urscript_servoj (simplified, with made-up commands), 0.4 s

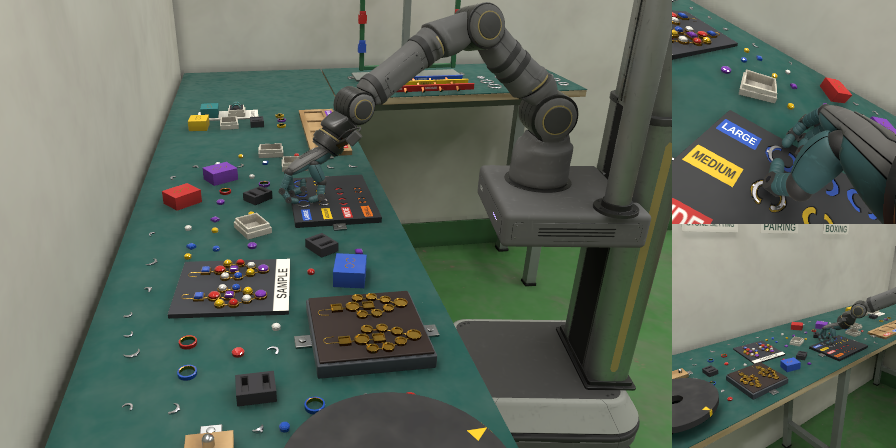R joints -6 37 22 85 -16 19 33, 586 263 10, -4 34 -94, 99 11 0, 10, tips 14 23 90, 15 54 91, 6 38 54. Torso joints 396. Base. Camera 496 1337 504, 2 -90 -45, -100 -2 0
servoj([-0.1077, 0.6486, 0.3844, 1.4863, -0.2861, 0.3379, 0.5820])
rq_move(225)
set_thumb([0.014, 0.023, 0.090])
set_index([0.015, 0.054, 0.091])
set_middle([0.006, 0.038, 0.054])
set_torso([0.396])
set_base([0.000, 0.000, 0.0000])

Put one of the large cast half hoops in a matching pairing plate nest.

servoj([-0.1059, 0.6457, 0.3864, 1.4855, -0.2849, 0.3416, 0.5809])
rq_move(210)
set_thumb([0.014, 0.020, 0.090])
set_index([0.015, 0.056, 0.091])
